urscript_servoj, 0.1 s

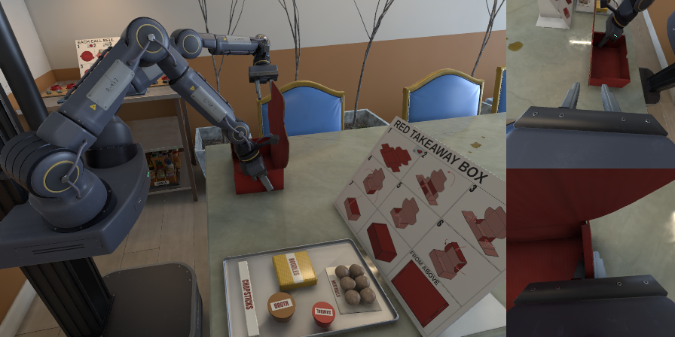R joints -48 71 -37 91 18 14 17, 553 3 22, 41 -1 -91, -2 -100 0, 9. L joints 19 60 -17 31 -143 -103 65, 608 322 212, -3 -72 -69, -100 2 1, 40. Torso joints 495. Base. Camera 421 -770 571, 9 85 -52, 99 -14 -5
servoj([-0.8437, 1.2360, -0.6412, 1.5888, 0.3149, 0.2506, 0.3007]) # right
rq_move(233) # right
servoj([0.3268, 1.0428, -0.2882, 0.5403, -2.4923, -1.8024, 1.1342]) # left
rq_move(161) # left
set_torso([0.495])
set_base([0.000, 0.000, 0.0000])

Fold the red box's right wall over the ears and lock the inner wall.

servoj([-0.8482, 1.2332, -0.6386, 1.6055, 0.3173, 0.2186, 0.3028]) # right
rq_move(208) # right
servoj([0.3257, 1.0398, -0.2882, 0.5391, -2.4922, -1.8055, 1.1370]) # left
set_torso([0.493])
set_base([0.000, 0.000, 0.0004])
